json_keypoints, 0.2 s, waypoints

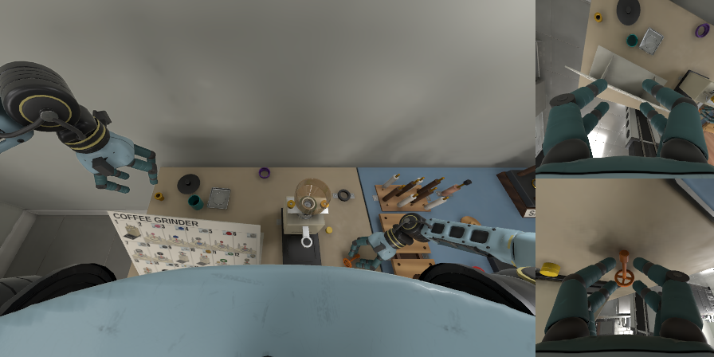R 200 -321 773, -27 51 -81, -88 -47 0, 21, tips 19 -19 131, 19 19 131, -19 19 131, -19 -19 131. L 332 297 1125, 0 0 -100, 35 -94 0, 44, tips 19 30 131, 19 -30 131, -19 -31 131, -19 30 131. Base. Head 0 62. Camera 117 0 1525, 47 0 -88, 0 -100 0
{"right": {"points": [232.5, -382.1, 870.5, 217.8, -310.9, 772.8, 181.5, -330.2, 772.9], "thumb": [18.9, -18.7, 130.9], "index": [18.6, 18.6, 130.8], "middle": [-18.6, 19.0, 130.9], "ring": [-18.6, -19.0, 130.8]}, "left": {"points": [331.7, 296.9, 1245.4, 342.7, 266.6, 1125.3, 320.5, 327.1, 1125.4], "thumb": [18.9, 30.4, 130.8], "index": [18.6, -30.3, 130.9], "middle": [-18.6, -30.9, 131.0], "ring": [-18.6, 30.3, 130.9]}, "base": [0.0, 0.0, 0.000], "head": [-0.001, 1.080]}

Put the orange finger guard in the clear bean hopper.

{"right": {"points": [231.1, -379.0, 864.3, 216.4, -308.1, 766.4, 180.4, -327.2, 766.5], "thumb": [19.0, -18.8, 130.9], "index": [18.6, 18.7, 130.8], "middle": [-18.6, 19.2, 130.7], "ring": [-18.6, -19.4, 130.6]}, "left": {"points": [331.5, 297.0, 1245.4, 342.7, 266.5, 1125.4, 320.2, 327.4, 1125.3], "thumb": [18.9, 30.6, 130.8], "index": [18.6, -30.5, 130.9], "middle": [-18.6, -31.4, 131.2], "ring": [-18.6, 31.2, 130.9]}, "base": [-0.2, 0.3, 0.000], "head": [-0.003, 1.080]}
